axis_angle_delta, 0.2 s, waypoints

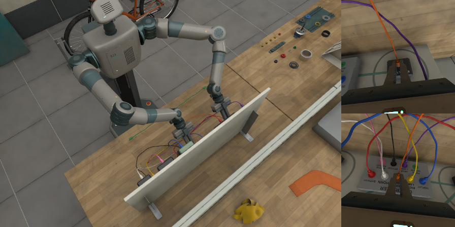R 758 41 971, 70 0 -71, 0 100 0, 12. L 760 360 939, 71 -1 -71, 0 100 0, 12. Base. Camera 1093 -351 2341, -39 28 -88, 62 79 -3

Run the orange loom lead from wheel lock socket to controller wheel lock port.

right position: 1.9 -0.2 0.2; rotation: 0.01 -1.00 -0.02 1.9; gripper: 0.0
left position: 1.7 0.2 0.2; rotation: 0.03 -1.00 0.03 1.4; gripper: 0.0
base: 0.0 0.0 0.0
